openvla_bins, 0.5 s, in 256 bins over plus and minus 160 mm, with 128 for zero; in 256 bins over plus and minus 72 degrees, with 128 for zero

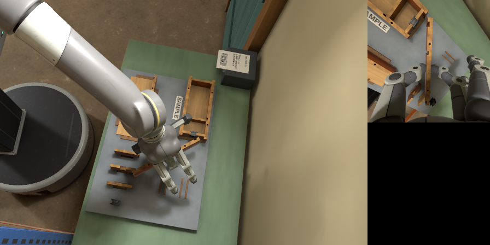R -49 94 883, 14 41 90, 48 77 -42, 6, tips 0 -17 175, 30 99 175, 0 13 177, -30 98 175. Base. Camera 969, 9 -37 -93

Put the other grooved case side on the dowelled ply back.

95 83 142 122 153 191 0 128 128 128 128 128 128 128 128 128 128 128 128 128 128 128
